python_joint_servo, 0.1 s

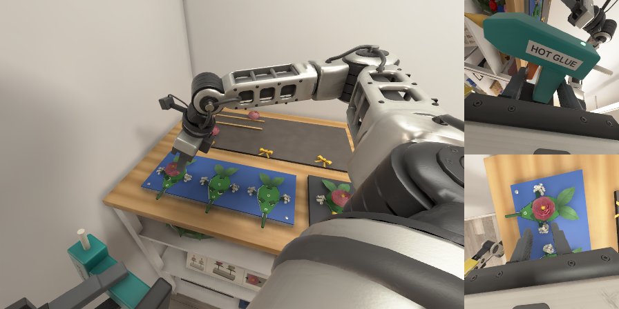R joints 96 68 -100 120 -100 64 24, 446 -238 943, 35 19 -92, 51 -86 1, 34. L joints 2 32 -27 135 88 -56 -137, 267 -16 974, 0 -99 -17, 1 -17 99, 53. Torso joints 396. Base. Head -46 40. Camera 100 -61 1279, 54 -55 -64, -71 -70 0
right.servo_j([1.669, 1.182, -1.739, 2.088, -1.749, 1.115, 0.416])
right.gripper.move(0.034)
left.servo_j([0.038, 0.562, -0.466, 2.360, 1.542, -0.978, -2.395])
left.gripper.move(0.053)
torso.move(0.396)
base.move(0.000, 0.000, 0.000)
head.move(-0.796, 0.700)

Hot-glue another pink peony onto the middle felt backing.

right.servo_j([1.672, 1.182, -1.736, 2.085, -1.743, 1.119, 0.413])
left.servo_j([0.038, 0.563, -0.466, 2.361, 1.543, -0.977, -2.395])
left.gripper.move(0.052)
